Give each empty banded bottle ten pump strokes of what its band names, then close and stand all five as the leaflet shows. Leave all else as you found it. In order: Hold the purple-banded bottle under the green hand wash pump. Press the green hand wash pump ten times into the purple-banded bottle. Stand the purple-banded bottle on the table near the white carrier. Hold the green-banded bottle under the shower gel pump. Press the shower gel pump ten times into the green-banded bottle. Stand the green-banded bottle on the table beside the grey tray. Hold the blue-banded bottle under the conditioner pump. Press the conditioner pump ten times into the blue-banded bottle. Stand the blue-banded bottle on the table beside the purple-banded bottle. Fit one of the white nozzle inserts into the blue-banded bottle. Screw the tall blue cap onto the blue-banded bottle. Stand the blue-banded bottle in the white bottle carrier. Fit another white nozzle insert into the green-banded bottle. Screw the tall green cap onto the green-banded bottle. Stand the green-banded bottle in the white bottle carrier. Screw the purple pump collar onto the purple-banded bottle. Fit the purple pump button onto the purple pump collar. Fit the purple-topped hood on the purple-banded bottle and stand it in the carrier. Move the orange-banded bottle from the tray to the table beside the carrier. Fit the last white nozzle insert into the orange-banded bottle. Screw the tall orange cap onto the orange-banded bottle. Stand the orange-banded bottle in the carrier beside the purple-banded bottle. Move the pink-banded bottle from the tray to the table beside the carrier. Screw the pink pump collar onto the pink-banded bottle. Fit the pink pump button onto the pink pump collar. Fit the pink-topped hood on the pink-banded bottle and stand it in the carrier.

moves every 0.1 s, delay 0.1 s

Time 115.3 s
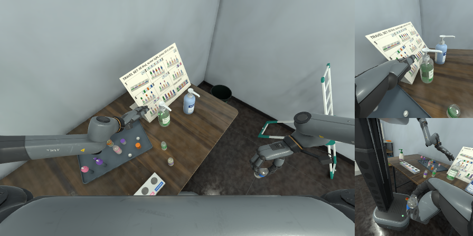C557 R584645278491587451402500518021t517527623i525565625m506564624r486543557e626536246 L459645333544590501500501400027t560398575i533359599m506350604r479361603e376556264 E500557

Rm500492497 Lt488532512i492578524m500594497r508583503
Lt476542506i493575508m500584461r507587467
Lt469541496i496547497m500545456r504555451
Lt478525495i498520495m500512475
Lt488513494i500503499
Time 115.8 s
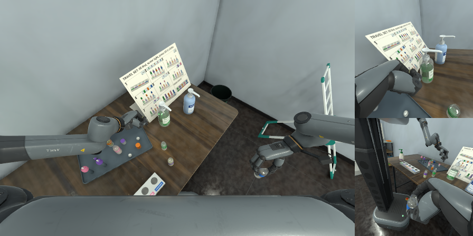C557 R584645278491587451402500518021t517527623i525565625m506564624r486543557e626536246 L459645333544590501499501400000t537442587i524449625m506454585r487458582e376556264 E500557

Lt491506496i501493503m500501494r500500494
Lt492504495
Li501490504m500500497
Lt492504496r500500499
Lt492505496
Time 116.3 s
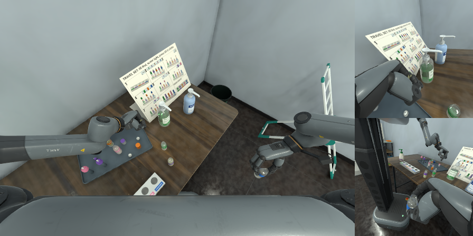C557 R584645278491587451402500518021t517527623i525565625m506564624r486543557e626536246 L459645333544590501500501400000t535452586i523464618m506456575r487460567e376556264 E500557

R500500501 L500499500i501488506
R497501506500504499500 L500493500501502501500t492504495
R493501513501508499500 L501485501501505502500t494503497i501492504
R486503526501515498500 L504480504502508503500t498501497
R480505538501523496500 L510478508503510503500t497501498
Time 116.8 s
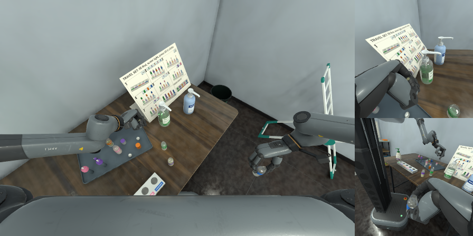C557 R583645281489587452403501524021t517527623i525565625m506564624r486543557e626537246 L459642334543590500496502400000t528457582i523453624m506456575r487460567e375553264 E500557

R476506547502529495500 L521477519505514504500t497500499
R474506552502532495500 L532476528506517505500t498499499
R475507549502530495500 L535477531507517505500i500501500
R477507544502527496500e498507513 L534477531507517505500
R480505537503524496500e497503515 L530480526506515504500t499499500i500501500
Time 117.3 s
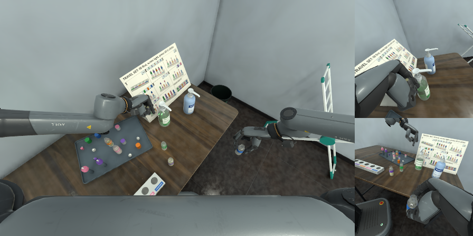C557 R570649306475590463428508569021t517527623i525565625m506564624r486543557e626542251 L472629345536593499469511406000t524457581i524452624m506456575r487460567e381547277 E500557

R485502528503518497500e497499513 L522485519505511503500
R488501520502513498500e498502509 L516490514503508502500
R490502517502512498500e499507505 L515492513503507502500
R490502517502511499500e500513502 L515492513503507502500
R489501517501510499500e501521497 L515492513503507501500e508495509
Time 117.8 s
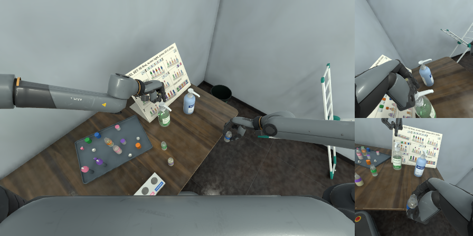C557 R562651322470592475455509589021t517527623i525565625m506564624r486543557e625544257 L484622355530595500448516416000t523456581i524453624m506456575r487460567e391540290 E500557

R487503522501513498500e501533494 L519491517504509501500e517493516
R483504531502520497500 L527491524506512502500e529490524
R480505540502525496500 L534490530508515502500
R477507547502529495500 L540492534508518501500
R473506552503531495500t503520494i499486495 L543492538509520501500
